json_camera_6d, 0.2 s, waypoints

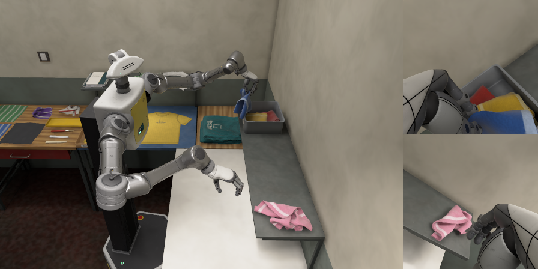R 115 235 1326, 17 80 57, 97 -5 -23, 59, tips 12 13 134, 24 88 136, 6 89 135, -11 89 131. L 292 -253 1879, -5 80 60, -100 -4 -2, 2, tips 16 -35 135, 25 -53 135, 9 -55 137, -11 -51 132. Base. Camera 1485, 0 -80 -61
{"right": {"position": [0.115, 0.235, 1.326], "rotation": [0.153, -0.594, 0.790, 0.973, -0.050, -0.226], "gripper": 0.059, "thumb": [0.012, 0.013, 0.134], "index": [0.024, 0.088, 0.136], "middle": [0.006, 0.089, 0.135], "ring": [-0.011, 0.089, 0.131]}, "left": {"position": [0.292, -0.253, 1.879], "rotation": [-0.006, 0.601, -0.799, -0.999, -0.041, -0.023], "gripper": 0.002, "thumb": [0.016, -0.035, 0.135], "index": [0.025, -0.053, 0.135], "middle": [0.009, -0.055, 0.137], "ring": [-0.011, -0.051, 0.132]}, "base": [0.000, 0.000, 0.000]}

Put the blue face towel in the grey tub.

{"right": {"position": [0.115, 0.235, 1.326], "rotation": [0.153, -0.595, 0.789, 0.973, -0.051, -0.227], "gripper": 0.059, "thumb": [0.012, 0.013, 0.134], "index": [0.024, 0.088, 0.136], "middle": [0.006, 0.089, 0.135], "ring": [-0.011, 0.089, 0.131]}, "left": {"position": [0.303, -0.249, 1.883], "rotation": [-0.006, 0.604, -0.797, -0.995, -0.083, -0.055], "gripper": 0.000, "thumb": [0.021, -0.072, 0.119], "index": [0.020, -0.034, 0.126], "middle": [0.006, -0.042, 0.130], "ring": [-0.011, -0.052, 0.132]}, "base": [0.000, 0.000, 0.000]}
